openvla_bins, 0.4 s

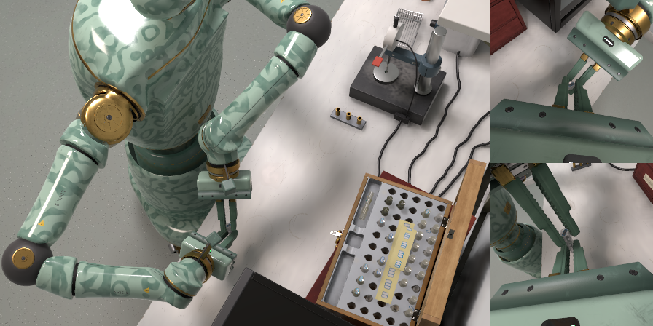R -34 159 1301, 46 -39 80, 86 41 -30, 9. L -36 134 1264, 6 91 41, -100 3 9, 11. Camera 1301, -10 -45 -89

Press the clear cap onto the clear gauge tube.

128 128 128 128 128 128 0 129 130 133 128 128 128 0
